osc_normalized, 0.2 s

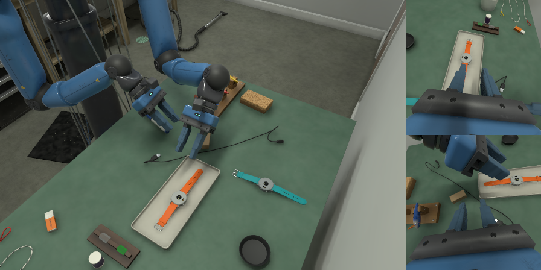R 420 65 117, 64 33 -69, 45 -89 0, 32. L 542 37 117, 28 -69 -67, -93 -37 0, 36. Base. Camera 989 -245 765, -54 41 -74, 61 80 0

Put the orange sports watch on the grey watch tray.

[0.000, 0.000, 0.000, 0.000, 0.000, 0.000, 0.32, -0.006, 0.001, 0.011, 0.000, 0.000, 0.000, 0.24, 0.000, 0.000, 0.000]
